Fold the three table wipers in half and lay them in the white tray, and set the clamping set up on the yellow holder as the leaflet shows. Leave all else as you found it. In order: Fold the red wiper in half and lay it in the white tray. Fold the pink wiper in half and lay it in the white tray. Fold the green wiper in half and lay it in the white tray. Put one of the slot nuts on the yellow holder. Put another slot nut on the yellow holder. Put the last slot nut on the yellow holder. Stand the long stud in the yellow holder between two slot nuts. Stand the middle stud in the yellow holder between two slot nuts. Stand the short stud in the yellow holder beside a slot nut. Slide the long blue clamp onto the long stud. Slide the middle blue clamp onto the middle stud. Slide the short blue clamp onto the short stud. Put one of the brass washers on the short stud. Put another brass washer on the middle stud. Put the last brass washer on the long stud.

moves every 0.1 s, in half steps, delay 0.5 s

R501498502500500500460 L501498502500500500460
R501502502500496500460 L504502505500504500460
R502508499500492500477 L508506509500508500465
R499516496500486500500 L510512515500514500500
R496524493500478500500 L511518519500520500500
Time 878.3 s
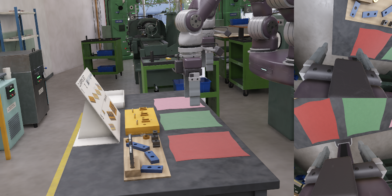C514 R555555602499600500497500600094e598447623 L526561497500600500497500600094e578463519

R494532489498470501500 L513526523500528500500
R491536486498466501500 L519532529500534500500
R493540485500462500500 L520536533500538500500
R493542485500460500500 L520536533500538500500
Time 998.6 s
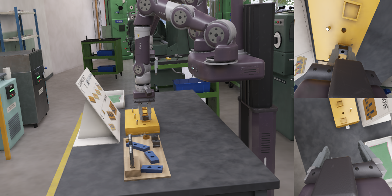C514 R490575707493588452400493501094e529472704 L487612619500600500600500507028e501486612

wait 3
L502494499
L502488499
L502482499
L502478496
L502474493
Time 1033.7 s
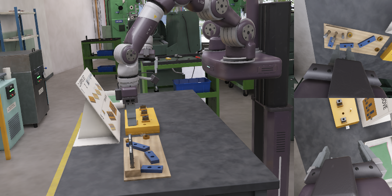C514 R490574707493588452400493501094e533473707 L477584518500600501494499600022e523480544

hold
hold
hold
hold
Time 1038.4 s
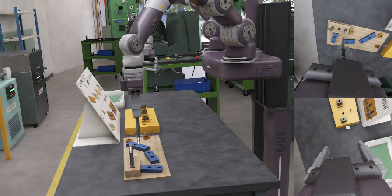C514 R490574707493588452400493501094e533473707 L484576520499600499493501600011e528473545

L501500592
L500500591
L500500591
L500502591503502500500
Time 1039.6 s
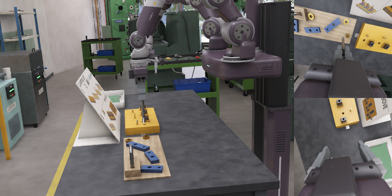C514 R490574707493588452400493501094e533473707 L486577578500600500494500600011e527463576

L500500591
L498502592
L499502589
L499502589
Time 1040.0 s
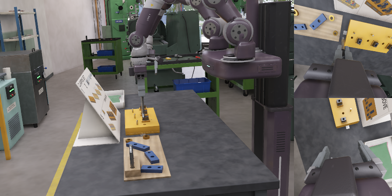C514 R490574707493588452400493501094e533473707 L486578597500600500494500600011e526465588

L497502591
L498502592
L498500592
L498502592
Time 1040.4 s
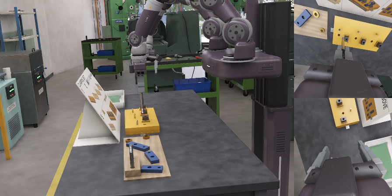C514 R490574707493588452400493501094e533473707 L485578617500600500493500600011e527467599

L497506591
L499512587
L501524567
L500536544
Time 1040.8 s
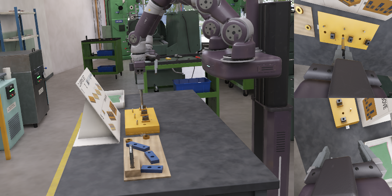C514 R490574707493588452400493501094e533473707 L484579636500600500494500600011e527472609

L501538520
L501530504
L502516499
hold
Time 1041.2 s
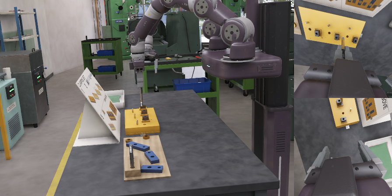C514 R490575707493588452400493501094e533473707 L483581654500600500494500600011e527480620

hold
hold
hold
hold
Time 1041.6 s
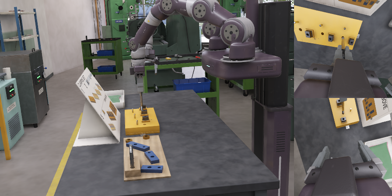C514 R490574707493588452400493501094e533473707 L483588658500600500494500600011e526487624

hold
L502498496
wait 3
L502498496
hold
L502498496
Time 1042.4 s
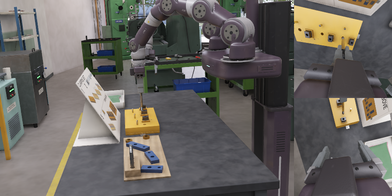C514 R490574707493587452400493501094e533473707 L483588658500600500494500600011e525487624

hold
hold
L503502497
L503504497
L503506497
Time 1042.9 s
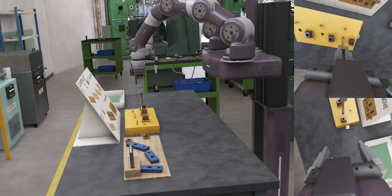C514 R490574707493587452400493501094e533473707 L483589658500600500494500600011e525487624

L502504499
L502504499
L503504497
L503506497
L503508497
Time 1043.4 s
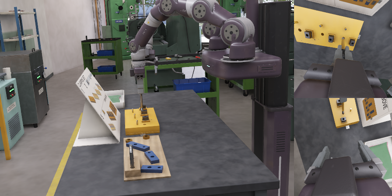C514 R490574707493587452400493501094e533473707 L483590658500600500494500600011e525488624

L500510497
L500510497
L503508497
L503508497
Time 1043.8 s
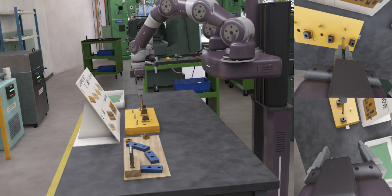C514 R490574707493587452400493501094e533473707 L483591658500600501494499600011e525489624

L503508497
L502508496
L503508497
L503508497
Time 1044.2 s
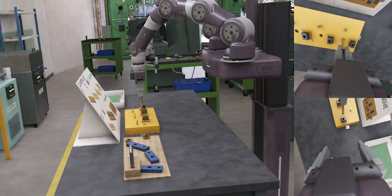C514 R490574707493587452400493501094e533473707 L483594658500600501494499600011e524491624

L503508497
L502512496
L502498499
hold
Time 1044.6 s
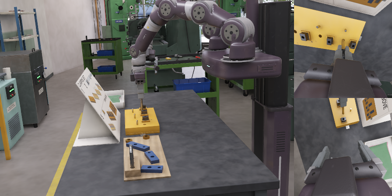C514 R490574707493587452400493501094e533473707 L483596658500600501494499600011e524492625

hold
L503498497
hold
hold
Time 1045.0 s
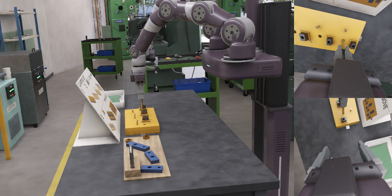C514 R491574707493587452400493501094e533473707 L483596658500600501494499600011e524493625

L502498496500500500513
hold
hold
hold
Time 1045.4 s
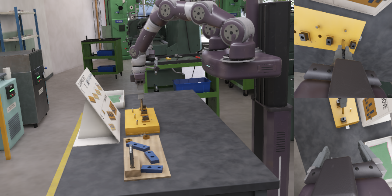C514 R490574707493587452400493501094e533473707 L483596658500600501494499600011e524493625

hold
hold
L502486499
L502472499
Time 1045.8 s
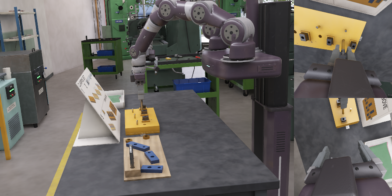C514 R490574707493587452400493501094e533473707 L483596658500600501494499600024e524493625

L502454499
L502442493
L501438473
L500442450
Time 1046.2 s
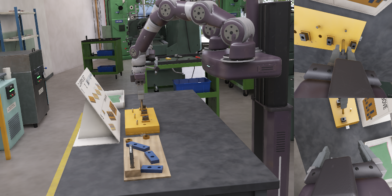C514 R490574707493587452400493501094e533473707 L483596658500600500494500600024e524493625

L498460429
L498480413
L499496408
L498502406
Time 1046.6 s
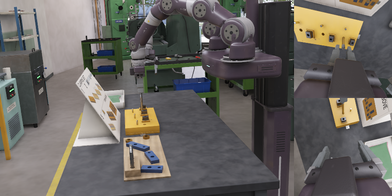C514 R490574707493587452400493501094e533473707 L483586657500600501494499600024e526486623

L496502407
L498502406
L499504408
L499504408
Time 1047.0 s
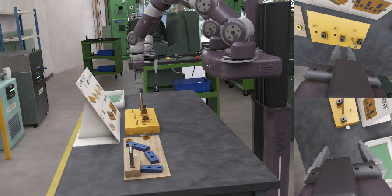C514 R490574707493587452400493501094e533473707 L482579642499600501494499600024e526476615

L498504406
L498504406
L498504406
L496502407
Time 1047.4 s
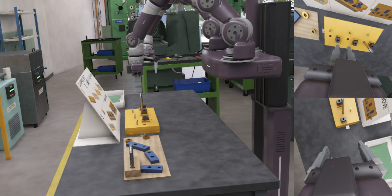C514 R490574707493587452400493501094e533473707 L481580622500600501494499600024e525472604

L498502406
L498504406
L498504406
L496504407
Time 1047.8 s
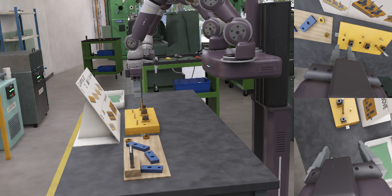C514 R490574707493587452400493501094e533473707 L481581603500600501494499600024e523470594

L496504407
L496504407
L499504408
L499504408
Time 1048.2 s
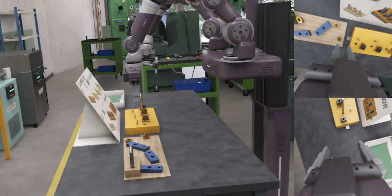C514 R490574707493587452400493501094e533473707 L480582584500600501494499600024e522469582

L496504407497500500500
L496504407
L496504407
L496504407
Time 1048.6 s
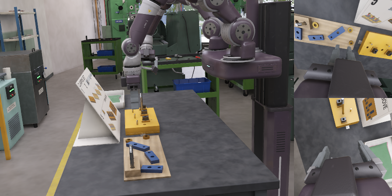C514 R490574707493587452400493501094e533473707 L479583565500600501494499600024e522471571

L498504406
L496504407
L496504407
L497504409
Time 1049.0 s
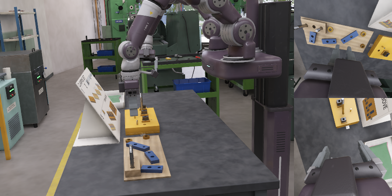C514 R490574707493587452400493501094e533473707 L478584545500600500494500600024e522473560

L496506407
L497512412
L497520427
L498528447
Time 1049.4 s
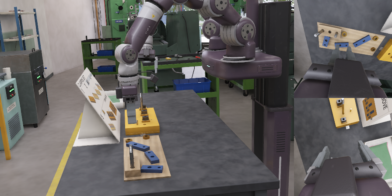C514 R490574707493588452400493501094e533473707 L477585526500600500494500600024e522478549

L500532472
L501528492
L501516502
L501504502
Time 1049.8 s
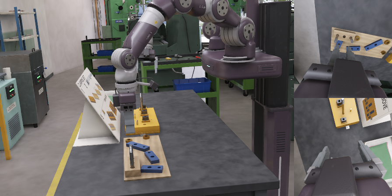C514 R490574707493588452400493501094e533473707 L477587507500600500494500600024e523486539

hold
hold
hold
hold
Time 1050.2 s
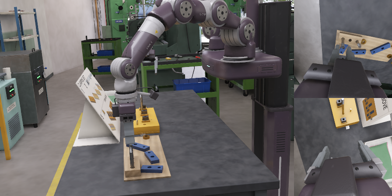C514 R490574707493588452400493501094e533473707 L476593502500600500494500600024e522494534

hold
L503498503
hold
L501498502
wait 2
L503502500
L503506500
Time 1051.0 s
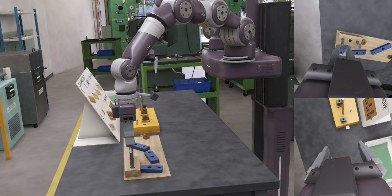C514 R490574707493588452400493501094e533473707 L476593502500600500494500600024e522494534

L502512499
L502518499
L502522499
L503524500
L503524500
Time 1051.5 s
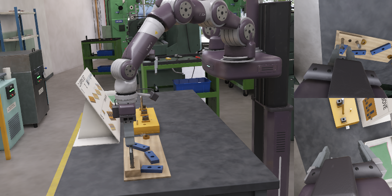C514 R490574707493588452400493501094e533473707 L476594503500600500494500600024e522494534

L503518500
L503514500
L501510502
hold
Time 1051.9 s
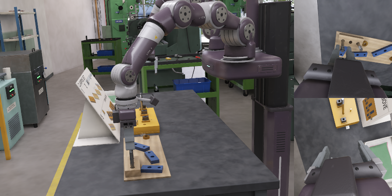C514 R490574707493588452400493501094e533473707 L476598502500600500494500600024e521497534

hold
L503498500500500500492
hold
L503498500500500500492
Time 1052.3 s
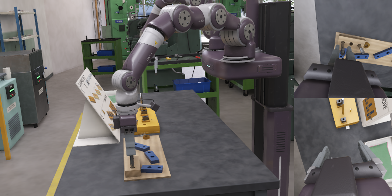C514 R490574707493588452400493501094e533473707 L476602502500600500494500600024e520501533

hold
L501498502500500500495
hold
hold
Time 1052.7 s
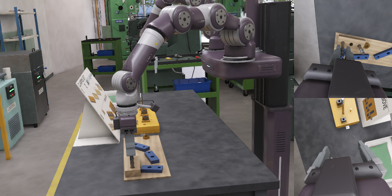C514 R490574707493588452400493501094e533473707 L476603502500600500494500600016e520501533

hold
L503484500
L503470500
L502452499
L504442502
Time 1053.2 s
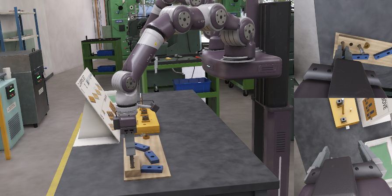C514 R490574707493588452400493501094e533473707 L476603502500600500494500600011e520502533

L510426510
L521424522
L537442542
L551468562
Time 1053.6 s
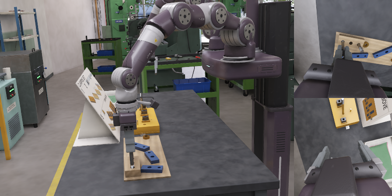C514 R490574707493588452400493501094e533473707 L476599502500600500494500600011e521499534

L547488578
L533496587
L518498591
L510500593
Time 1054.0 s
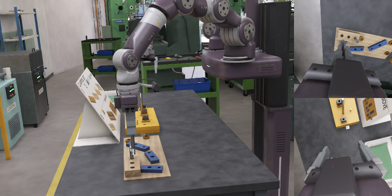C514 R490574707493588452400493501094e533473707 L479585505499600499494501600011e524487536

L504500596
L502500594
L502500594503500500500
L501500595
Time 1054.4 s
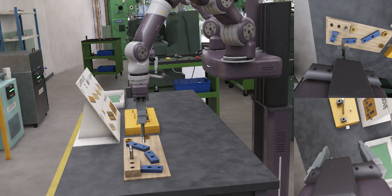C514 R490574707493588452400493501094e533473707 L487583522500600499493501600011e528475544

L500502594
L500502594
L500500594
L500500594
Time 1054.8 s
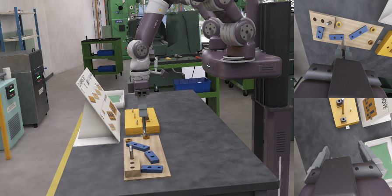C514 R490574707493588452400493501094e533473707 L487583541500600499494501600011e527471555

L501502592
Re500502500 L500502594e489498556
L500500594
L498500592
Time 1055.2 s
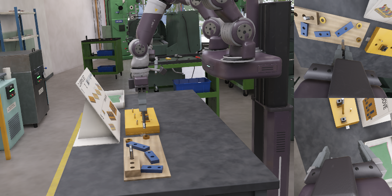C514 R490574707493588452400493501094e533473707 L486584561500600499493501600011e525469566

L501502592
L500502594
L500502594
L498500592
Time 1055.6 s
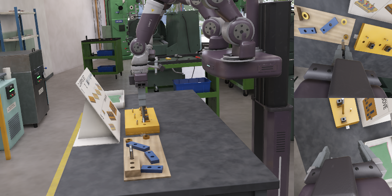C514 R490574707493588452400493501094e533473707 L486584581500600500493500600011e524468578

L500500591
L498502592
L498506592
L500512588
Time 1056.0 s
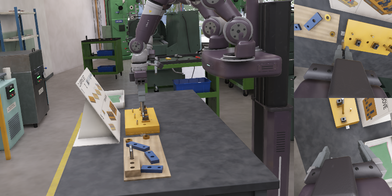C514 R490574707493588452400493501094e533473707 L485584600500600500493500600011e524469590

L501524570
L500536544
L501538520
L502532506
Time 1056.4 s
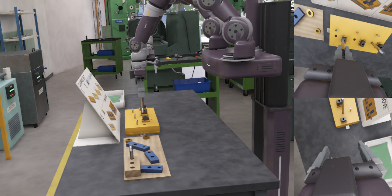C514 R490574707493588452400493501094e533473707 L485585620500600500493500600011e524472602

L503518500
L502504499501500502500
hold
hold
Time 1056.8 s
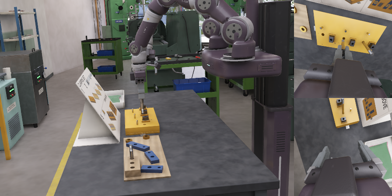C514 R490575707493588452400493501094e533473707 L484591633500600500494500600011e523479611

hold
hold
hold
L502498496
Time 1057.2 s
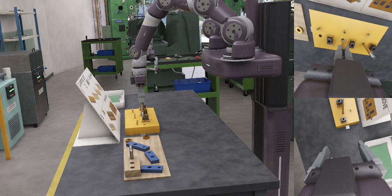C514 R490574707493588452400493501094e533473707 L484594633500600501494499600011e522482612

hold
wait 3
L502498496
hold
hold
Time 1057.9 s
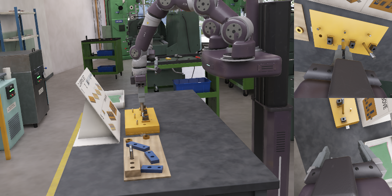C514 R490574707493587452400493501094e533473707 L484594633500600501493499600011e522482612

L500500497
L502504499
L502506499
L502506499
L502506499
L503506497
L503506497
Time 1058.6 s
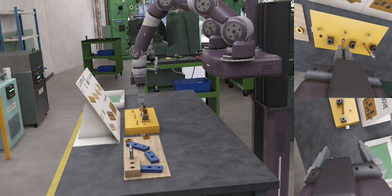C514 R490574707493587452400493501094e533473707 L484595633500600501493499600011e522482611

L502508496
L500510497
L503510497
L503510497
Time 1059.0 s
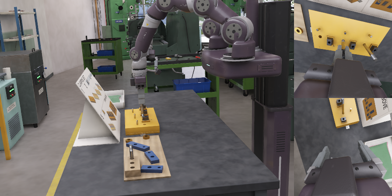C514 R490574707493587452400493501094e533473707 L484596633500600501493499600011e521484612

L503508497
L500508497
L500508497
L503510497
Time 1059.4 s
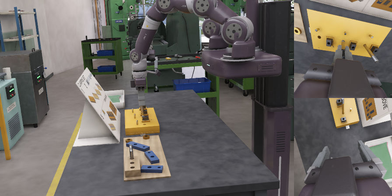C514 R490574707493587452400493501094e533473707 L484598633500600501493499600011e521485612

L503510497
L503510497
L500510497
L502498499
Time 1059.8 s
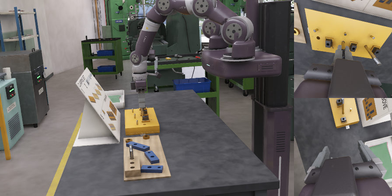C514 R490574707493587452400493501094e533473707 L484601633500600501493499600011e520487612

hold
hold
L503498497
hold
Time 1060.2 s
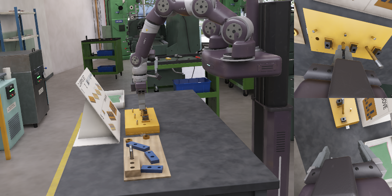C514 R490574707493587452400493501094e533473707 L484603633500600501493499600011e519488613

hold
L503498497500500500513
hold
L500498497
